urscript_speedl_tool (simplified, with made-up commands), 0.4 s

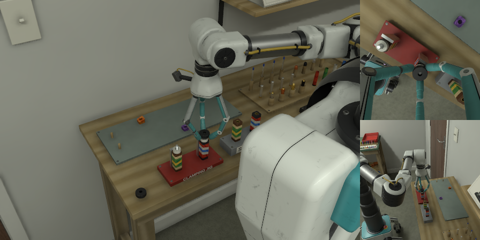R 63 652 765, 1 100 0, 81 -1 58, 25, tips 0 -19 199, 17 9 199, -16 10 199. Camera 748, -1 62 79, 100 1 0

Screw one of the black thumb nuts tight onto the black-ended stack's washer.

speedl(in_tool([0.000, 0.000, 0.000, -0.01, -0.01, 0.02]), a=5)
rq_move(241)
set_thumb([0.000, 0.000, 0.000])
set_index([0.000, 0.000, 0.000])
set_middle([0.000, 0.000, 0.000])
